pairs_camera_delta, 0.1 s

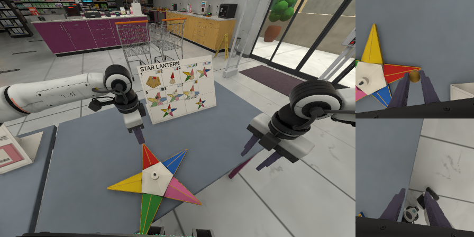R 263 144 417, 0 70 72, 54 60 -59, 50. L -156 80 493, -1 70 72, -45 -64 62, 27. Base. Camera 496, 0 -70 -72

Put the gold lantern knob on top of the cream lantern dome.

R: position x=+0 y=+0 z=+0 | L: position x=+15 y=+16 z=-18 rotation rx=+0.0 ry=-13.9 rz=-15.0 grip=-12 | base forward=+0 left=+0 turn_left=+0.0
